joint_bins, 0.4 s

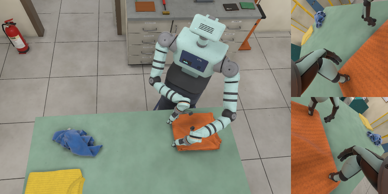R joints 45 1 -56 90 59 -137 141, 399 63 861, -16 6 -98, 91 -38 -17, 49, tips 12 8 104, 18 70 105, 4 70 105. L joints 45 36 -36 78 85 -82 0, 539 176 861, -10 14 -98, -57 80 17, 45, tips 13 -11 105, 18 -68 106, 4 -68 105. Torso joints 300. Base. Camera 1073 111 2289, -45 -20 -87, -49 87 6

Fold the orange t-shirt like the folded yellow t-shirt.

128 131 120 122 119 146 122 158 128 128 128 128 128 128 128 128 128 125 124 127 120 123 136 120 144 128 128 128 128 128 128 128 128 128 128 128 128 128
